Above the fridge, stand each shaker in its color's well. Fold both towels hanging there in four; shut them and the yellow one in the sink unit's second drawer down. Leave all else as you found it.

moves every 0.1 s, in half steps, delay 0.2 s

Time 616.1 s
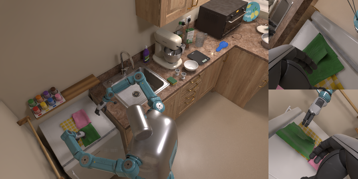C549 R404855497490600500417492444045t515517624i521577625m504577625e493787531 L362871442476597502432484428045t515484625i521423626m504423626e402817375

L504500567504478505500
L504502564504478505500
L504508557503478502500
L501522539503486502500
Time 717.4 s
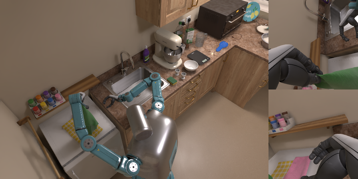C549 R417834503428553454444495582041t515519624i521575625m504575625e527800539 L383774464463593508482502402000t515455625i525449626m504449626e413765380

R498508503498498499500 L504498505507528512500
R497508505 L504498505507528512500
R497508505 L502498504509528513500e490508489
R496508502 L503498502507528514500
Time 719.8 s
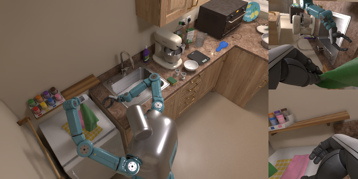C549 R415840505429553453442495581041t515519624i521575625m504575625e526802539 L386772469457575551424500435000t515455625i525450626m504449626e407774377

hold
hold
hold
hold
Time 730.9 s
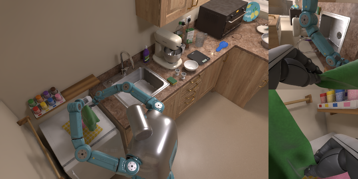C549 R374847483490562422401497510000t514538626i519551626m505549625e469794515 L392774467455571554423500436000t515455625i525450626m504449626e404778370

R509452520529490500500 L532518492502502504500
R508452522529490500500e510454488 L532520495503502502500
R509454520531490501500 L528524497503502502500
R509454520529492502500 L526528500
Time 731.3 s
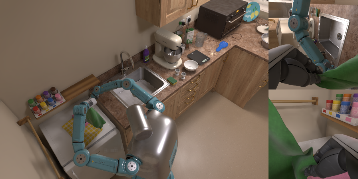C549 R376837488495577437400495502000t514538626i519551626m505549625e471781513 L400778465454568557422499438000t515455625i525450626m504449625e402780364

R509454520528490501500e510464488 L526528500502500501500
R509458520528490501500e510474495 L528530501503500502500
R506468523528488504500e507482497 L526530500
R504476527527486506500i500485494e506492502 L526528500502502501500
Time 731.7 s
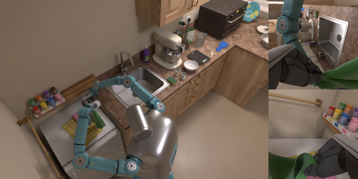C549 R378828493498589455400495494000t514538626i519551626m505549625e473772510 L406783464453566558422500438000t515455625i525450626m504449625e401783361

R500482529525484506500e502500501 L526530500502502501500
R499484531525484506500e502504504 L525530502503500502500
R502486527526484507500e507502507 L526528500
R503486528526484507500 L526528500503500502500
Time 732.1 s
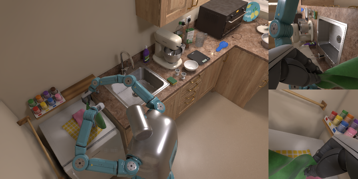C549 R379822499498596473402493483000t514538626i519551626m505549625e474770510 L411789465453565560421500438000t515455625i525450626m504449625e400785359

R502484530525484506500 L528528501
R500484529525486506500e504502505 L526530500502500501500
R500486529525486509500 L525530502503500502500
R502488530525484509500 L524530504
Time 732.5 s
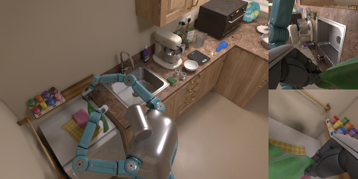C549 R380819506495600491405493470000t513538626i519551626m505549625e475770511 L417796465452562561422500438000t515455625i525450626m504449625e399788358

R503486528526484507500e509500508 L524530504501500503500
R502486530525484506500 L523532505501500503500
R503490533523484508500 L523532505503500502500
R503492535525484509500 L522532507
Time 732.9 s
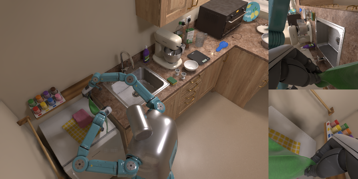C549 R380816513489599510409494458000t513538626i519551626m505549625e476770513 L422802465450561562422500438000t515455625i525450626m504449625e399790359

R506496539524484511500 L523532505503500502500
R506500542522484510500e518514524 L523532505
R504502538520486510500 L520528506502502501500
R503502535518488509500 L517524506502502501500
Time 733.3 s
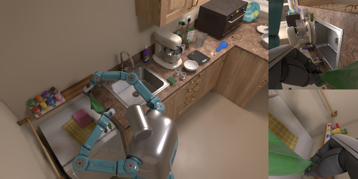C549 R380814522481595525415497447000t513539626i519551626m505549625e479770515 L427809466449559563422500438000t515455625i525450626m504449625e399794361

R503500525513490506500 L512518503501500503500
R502500516509494504500 L508512503
hold
R501500503502498501500
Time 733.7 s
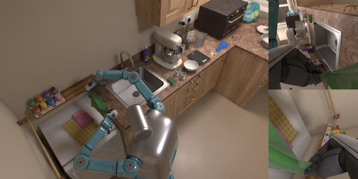C549 R381815529472589535421499439000t513539626i519551626m505549625e482773519 L431814468449557564421500438000t515455625i525450626m504449625e398797363

L501500498
hold
hold
hold
